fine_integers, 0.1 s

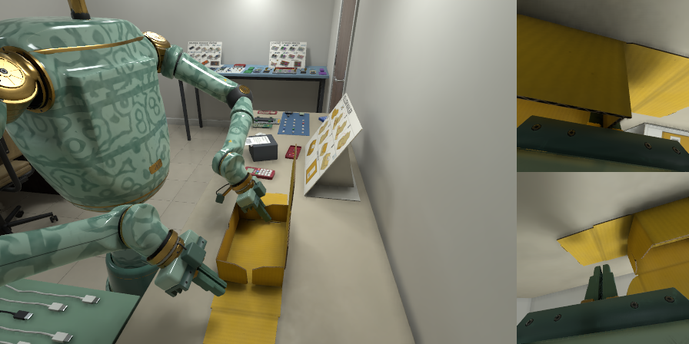R 441 -269 935, 66 11 -74, -11 99 6, 3. L 470 46 871, 53 6 -85, -11 99 0, 2. Base. Camera 611 -590 1416, -22 83 -51, 97 25 -1
44089,-26941,93502,-1040,24100,1190,325,46955,4571,87050,-1393,25758,370,227,0,0,0

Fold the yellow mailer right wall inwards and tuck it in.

41017,-30769,91888,-1090,24234,1023,0,46820,4740,86494,-1320,25576,410,0,0,1,1
